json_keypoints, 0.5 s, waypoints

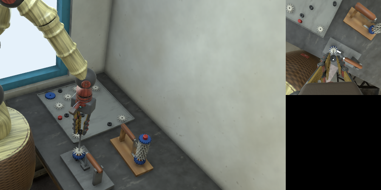R 362 -155 216, -1 0 -100, 56 -83 -1, 22. Base. Camera -174 -1085 1295, 53 58 -62, 81 -56 17
{"arm": {"points": [363.1, -155.3, 336.0, 350.5, -137.7, 216.1, 374.0, -172.4, 215.8]}, "base": [0.0, 0.0, 0.000]}

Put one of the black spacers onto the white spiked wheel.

{"arm": {"points": [362.9, -154.8, 275.8, 356.5, -146.3, 155.9, 367.8, -162.8, 155.8]}}
